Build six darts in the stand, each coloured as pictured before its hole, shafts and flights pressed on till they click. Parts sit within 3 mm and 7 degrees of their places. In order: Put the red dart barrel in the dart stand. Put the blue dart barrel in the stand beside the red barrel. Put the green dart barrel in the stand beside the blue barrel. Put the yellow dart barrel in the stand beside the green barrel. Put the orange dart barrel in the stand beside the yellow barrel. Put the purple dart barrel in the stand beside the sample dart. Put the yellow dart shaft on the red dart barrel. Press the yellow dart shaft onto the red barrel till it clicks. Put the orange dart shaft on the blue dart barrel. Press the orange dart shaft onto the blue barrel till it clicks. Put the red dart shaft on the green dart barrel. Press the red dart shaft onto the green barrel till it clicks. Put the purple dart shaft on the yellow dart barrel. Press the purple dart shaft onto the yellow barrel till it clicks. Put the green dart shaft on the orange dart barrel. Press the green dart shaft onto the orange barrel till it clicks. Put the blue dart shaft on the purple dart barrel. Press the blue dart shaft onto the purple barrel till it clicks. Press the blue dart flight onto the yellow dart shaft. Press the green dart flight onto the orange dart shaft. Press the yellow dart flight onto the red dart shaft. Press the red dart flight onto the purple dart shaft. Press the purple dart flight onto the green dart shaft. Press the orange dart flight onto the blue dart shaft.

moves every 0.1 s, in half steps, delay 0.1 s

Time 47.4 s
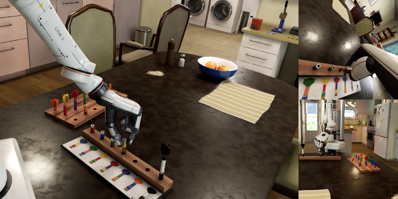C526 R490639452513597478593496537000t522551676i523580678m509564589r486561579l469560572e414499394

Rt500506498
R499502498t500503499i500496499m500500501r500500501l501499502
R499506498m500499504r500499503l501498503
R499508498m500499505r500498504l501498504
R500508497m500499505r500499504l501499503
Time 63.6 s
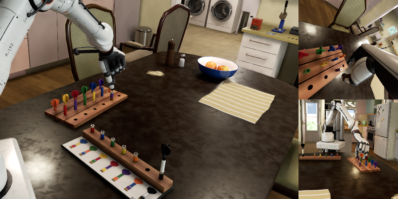C526 R467636559527596499498501600026t521533677i522600678m509561605r486557593l469555585e425523439

hold
R500500497
hold
hold
hold
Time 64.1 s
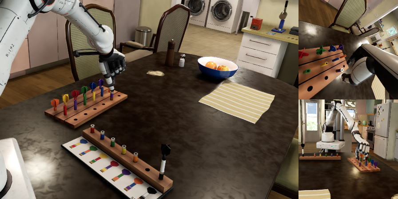C526 R467637559526597501498500600026t521533677i522600678m509561605r486557593l469555585e426524440

hold
hold
hold
hold
R499496496
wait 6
R500512497498500501500t500505500i500494500
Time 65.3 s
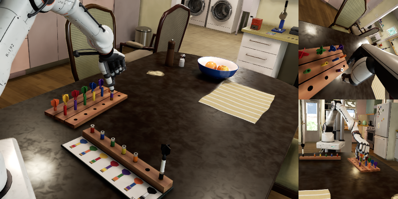C526 R467637559526597501498500600026t521533677i522600678m509561605r486557593l469555585e426523440

R502526499
R502536499500502503500t500505500i500494500
R500534497t500504500i500493500
R499526496500500500500t500504500i500494500
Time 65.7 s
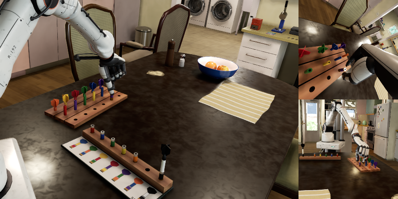C526 R467643559525597499499501600018t522538677i522594679m509561605r486557593l469555585e427526442

R500514497t500504500i500493500
Rt500504500i501493500
Rt500504500i501493500
Rt500504500i501493500
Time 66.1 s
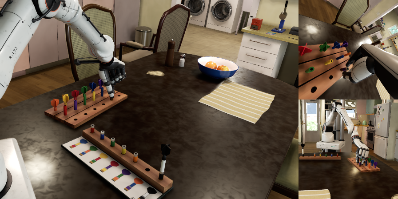C526 R468646559525597499499501600009t522543677i522586679m509561605r486557593l469555585e427528443

Rt499505500i500493500
Rt499505500i500493500
Rt500505500i501493499
Rt501503499i501495498l501500499
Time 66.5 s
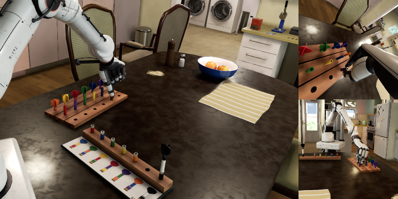C526 R468646559525597499498501600002t521547677i523579680m509561605r486557593l469555585e427528443

Rt501507498i501492497m500500496r500500497l501501497
Rt501508497i501492497r500500496l501501496
Rt501510497i502490497m500500495r500500496
Rm500500495r500500496l501501496
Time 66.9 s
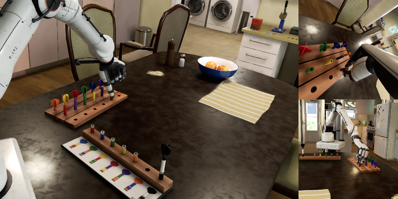C526 R468646559525597499498501600001t522548677i523578679m509562602r486557590l470556582e427528443

R499492498r500500496
R499484496t500508498m500500496r500501496l501501497
R502468490m500500496r500501496l500501497
R506456479500498500500
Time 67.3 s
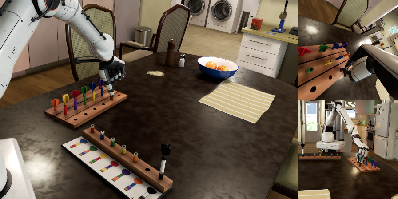C526 R467644558525597499498501600001t522548677i524578679m509562596r486558586l470557578e427527443

R516458451500496500500t501508498i501491497m500500496r500501496l500501497
R526468424500494500500m500500496r500501496l500501497
R533478404500492500500
R535486397498492501500m500501497r499502498l500501498
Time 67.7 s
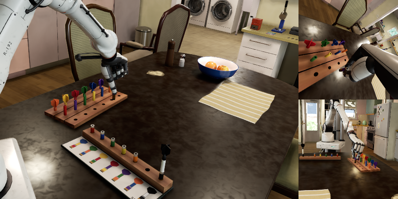C526 R472637546526597501495500600001t521548677i523577679m509562592r486559581l469559574e427519434

R535492395498492501500
R535492395498492501500
R537492396497492500500
R537494393497492500500
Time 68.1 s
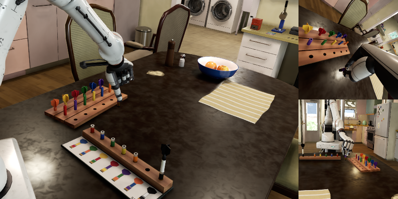C526 R479634524526597503489500599001t521548677i523577679m509563590r486560580l469560573e428510421

R537494393497492503500
R536494392497492503500
R537494393497492500500
R537494393497492500500
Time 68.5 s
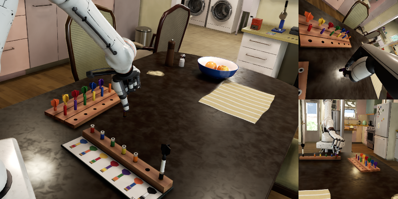C526 R487633502525597505482500598001t521548677i523577679m509563590r486560580l469560573e428505408

R537494393496492501500
R535494395496492501500
R535494395496492501500
R535494395496492501500
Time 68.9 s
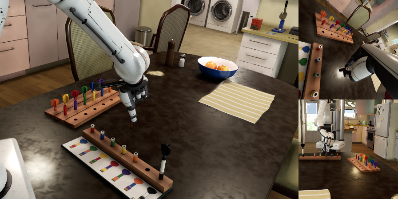C526 R495631479525597506476500597001t521548677i523577679m509563590r486560580l469560573e427502398

R537492393497492500500
R537494393497494500500
R537494396496494501500
R535496395496492501500
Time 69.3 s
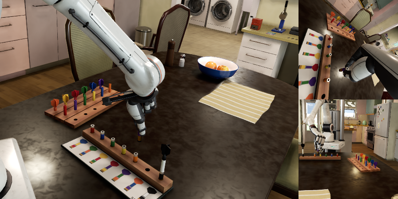C526 R503629457525596508470500595001t521548677i523577679m509563590r486560580l469560573e427501391

R533502404496492501500
R528508420496494501500
R521516442496496501500
R512522463
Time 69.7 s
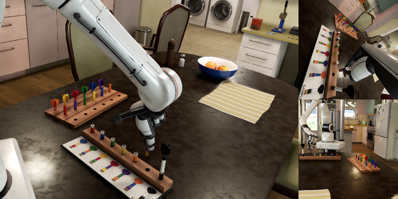C526 R510631437525597509465500594001t521548677i523577679m509563590r486560580l469560573e432502386

R505522482
R502512493
R500504497t502509498m500501499r500501499
R499500498
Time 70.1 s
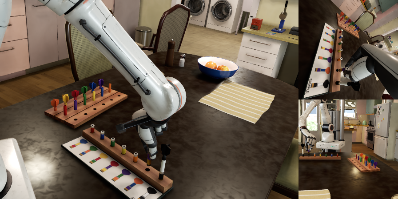C526 R510634435524597508465501594001t521548677i523577679m509563589r486560580l469560573e434503386

hold
hold
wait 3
R498500501
hold
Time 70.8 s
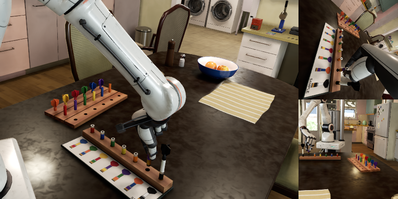C526 R510634435524597507465502594002t522548677i523577679m509564589r486561579l469560572e434503386

hold
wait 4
R499502498
R499506498501498502500
R500508500
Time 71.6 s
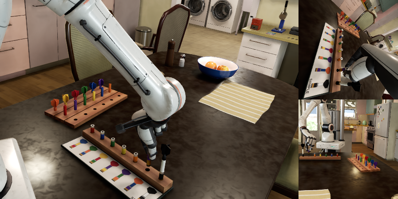C526 R510635435524597508465502593002t522548677i523577679m509564589r486561579l469560572e435503386

R502510499503500500500
R499510498
R499510498
R500508500
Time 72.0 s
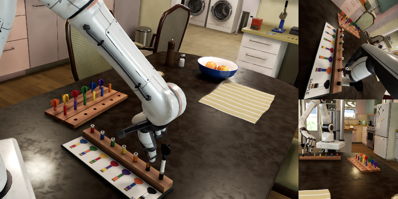C526 R510637435524597509464500593002t522548677i523577679m509564589r486561579l469560572e437504386

R499506498
R499506498
R500506500
R500506500
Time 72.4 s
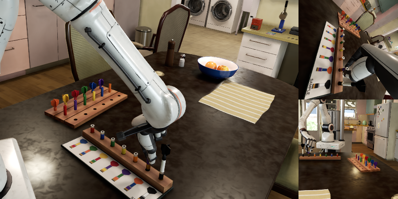C526 R510639435523597509464500593002t522548677i523577679m509564589r486561579l469560572e438504387

R499506498
R497508500
R497508500
R499508498
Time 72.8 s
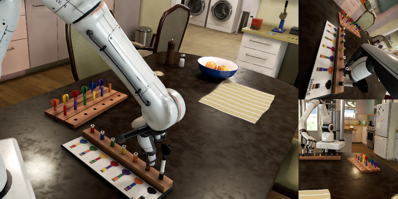C526 R510641435523597509464500593002t522548677i523577679m509564589r486561579l469560572e440505387

R499506498
R499506498
R499508498
R499508498
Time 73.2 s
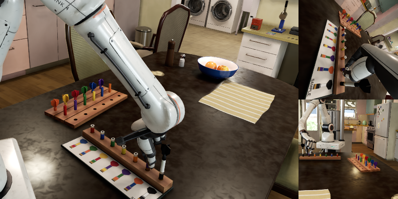C526 R510643435524597509464500593002t522548677i523577679m509564589r486561579l469560572e441505387

R500508500
R500508500
R497506500
hold
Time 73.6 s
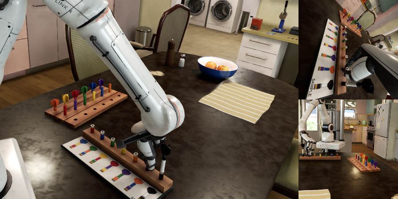C526 R511645435523597509464500593002t522548677i523577679m509564589r486561579l469560572e442506387

R499500498
hold
hold
Rt501507498i501494498
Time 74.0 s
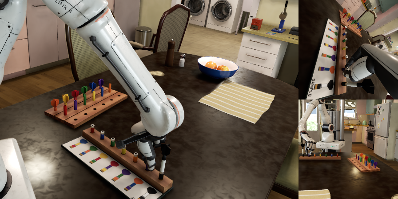C526 R510645435524597509464500593002t522548677i523578679m509564589r486561579l469560572e443506387

Rt500502499i500498499
R499498498t500499500i500501500
Rt500498500i500501500
Rt500498500i500502500
Rt500498500i499502500
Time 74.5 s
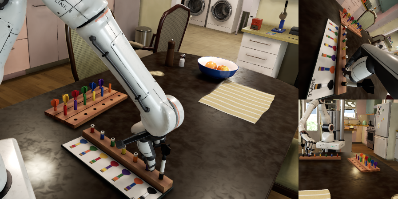C526 R510645435524597509464500593005t522546677i523579679m509564589r486561579l469560572e442506387

R500494500t500495500i499507500m500499502r500499502l500499502
R500486500t500490500i498514500m500500503l500500504
R497468500t500486500i499518499m500498510r500497508l500498505
R495454504t500490500m500499506r500498506l501497508
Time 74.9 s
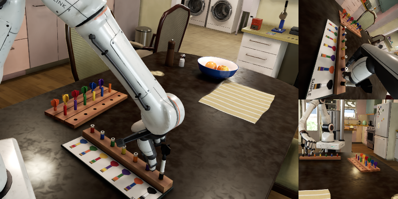C526 R510642435524597509464500593020t521536677i522592678m509563593r486559583l468559576e440505387

R483452529t500496500m500499510r500499504
R468460557t500501500m500500508r500498505l501500504
R457474578t500502500l501500502
R452486588r500498504l501500502
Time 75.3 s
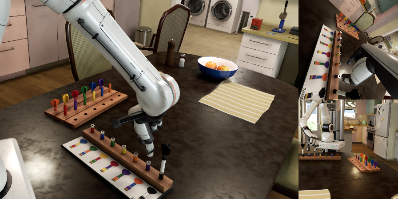C526 R506634444524597509464501593027t521532677i522599678m509562603r486557589l469557582e433503388

R449494590r500500503
R449496590m500500501r500501502l501499502
R450496589r500501502
R450496589
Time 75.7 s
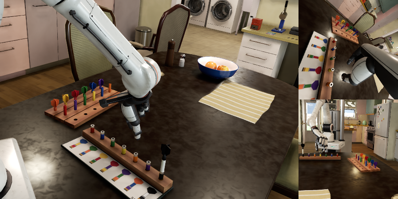C526 R494633466524597507464501593026t522533677i522599678m509562605r486556593l470555585e427501393

R450496589
R450496589
R449494590
R449496590
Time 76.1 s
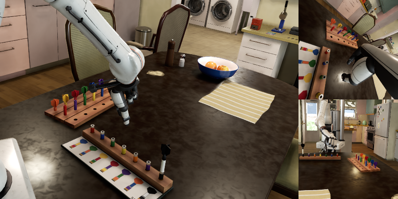C526 R484632484524597507464502593026t522533677i522599678m509562605r486557594l470555585e426502397

R450496589
R450496592
R452496588
R450496589
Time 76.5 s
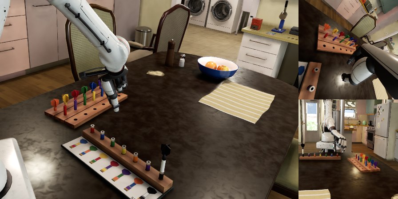C526 R473632504524597507464502593026t522533677i522599678m509562605r486557594l470555585e425503405

R449494590
R452494590
R452494590
R450496589
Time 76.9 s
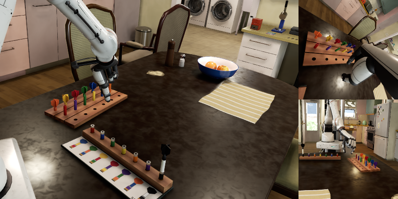C526 R463631523524597507464502593026t522533677i522599678m509562605r486557594l470555585e424506414

R450496589
R452498588
R456502581
R463508570
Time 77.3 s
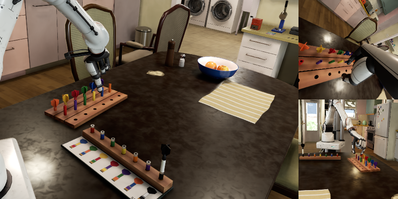C526 R452631543524597507464502593026t522533677i522599678m509562605r486557594l470555585e422512425

R474516549
R484522527
R494518511
R498510504
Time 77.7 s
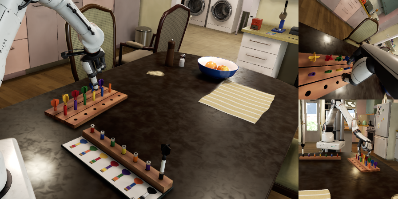C526 R447636553524597508464501593026t522533677i522599678m509562605r486557594l470555585e421518434

R500504500
hold
R500498497
hold
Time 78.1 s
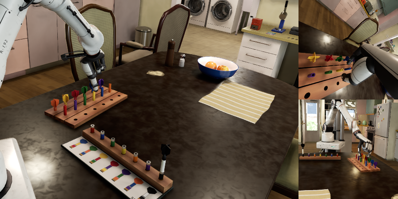C526 R447637553524597509464500593026t522533677i522599678m509562605r486557594l470555585e422518435

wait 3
R500498494
hold
R500496497
hold
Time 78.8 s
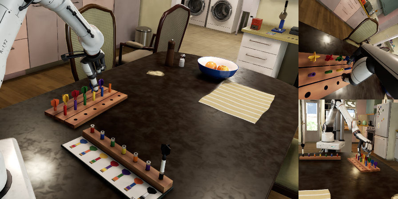C526 R447637553524597509464500593026t522533677i522599678m509562605r486557594l470555585e422518434

hold
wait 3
R500512497t500505500i500496500
R500526497
R500536497t500505500
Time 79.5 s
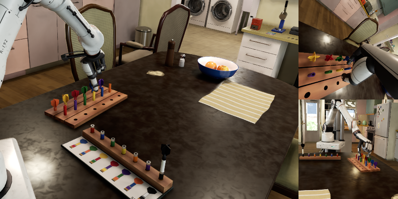C526 R447637553524597509464500593025t522534677i522599678m509562605r486557594l470555585e422518435

R499532498t500504500i500496500
R500526497t500504500
R500516497t500504500i500496500
Rt499504500i499496500
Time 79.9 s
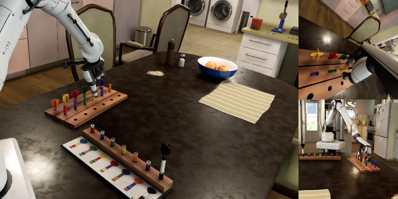C526 R447645553524597508464501593016t522540677i522594678m509562605r486557594l470555585e423521438

Rt500504500i500496500
Rt500504500i500496500
R499498498t500504500i500495500
Rt500504500
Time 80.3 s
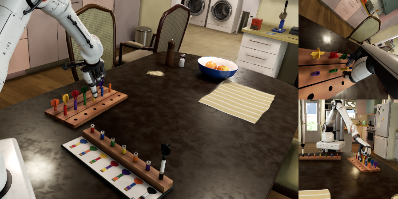C526 R447646553524597509464501593009t522545677i522590678m509562605r486557594l470555585e423521438

Rt499504500i500495500
Rt500504500i501495500
Rt500504500i501495500
Rt500505500i501495500
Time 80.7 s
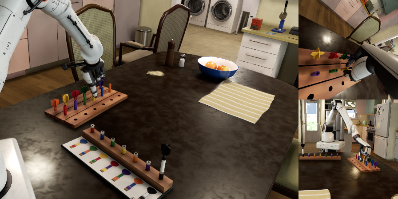C526 R447646553524597509464501593001t521551677i522583678m509562605r486557594l470555585e423521438

Rt500500499i500499500
Rt500504499i500496499m500500499r500501499l500500499
Rt501507497i501493497m500499495r500500496l500500496
Rl501500496
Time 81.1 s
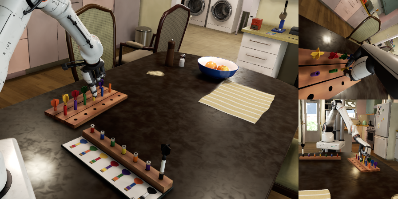C526 R447646553524597509464501593000t521551677i523582678m509562605r486557594l470555585e423521438

Rt500508498i501493498m500500495r500500496l501501496
Rm500500495r500500496l501501496
Rr500500496
Rt501507498i501492498m500500496r500501496l501501497
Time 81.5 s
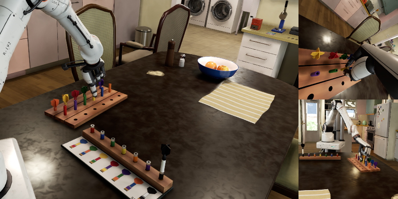C526 R447646553524597509464501593000t521553676i523581678m509562598r486557588l470556579e423521438

Rm500500496r500501496l500501497
hold
Rm500500496r499501496l500501497
Rm500501496l500501497
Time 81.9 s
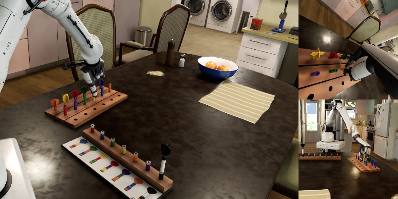C526 R447646553524597509464501593000t521552676i523581678m509562594r487557584l470557576e423521438

hold
R500492497m500501497r500502498l500501498
R500484497
R500470494
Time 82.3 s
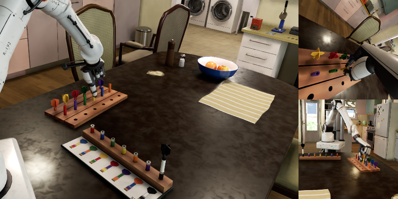C526 R447646553524597509464501593000t522552676i523581678m510563590r486558581l469559573e423521438

R502458485m500501499r499502499
R506454458503500500500
R509458431
R511464413501498502500
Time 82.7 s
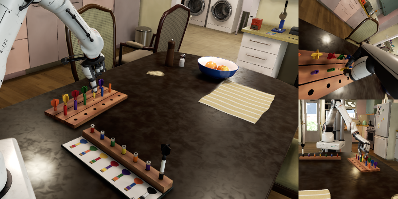C526 R448637547524597510464499593000t522553676i523581678m510564589r485561579l469559572e421514429

R513472406501498502500
R515478402
R514478403498500501500
R514480400500500503500
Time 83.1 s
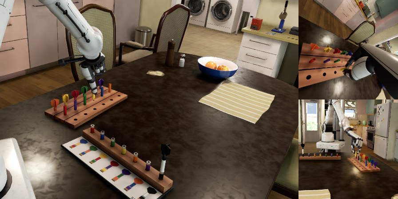C526 R451631527523596512463497593000t522553676i523581678m510564589r485561579l469559572e419505413

R514480400
R515480402498500501500
R515480402498498501500
R514482400498498501500
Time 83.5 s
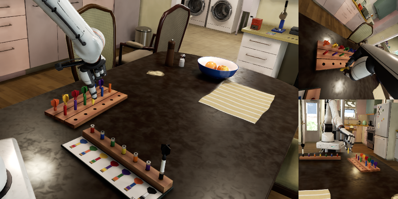C526 R454626506522596514463495593000t522553676i523581678m510564589r485561579l469559572e414499396

R515484402498500501500
R514490410498500501500
R512498423498500501500
R508510442
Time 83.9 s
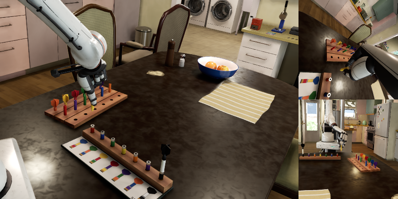C526 R456622487522596516463493592000t522553676i523581678m510564589r485561579l469559572e407497384

R507518462
R505518482
R500514494
hold
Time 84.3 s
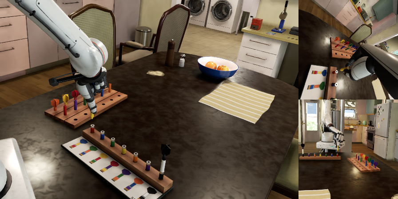C526 R457625480521596516463493592000t522553676i523581678m510564589r485561579l469559572e407497383

hold
R502498499
hold
hold
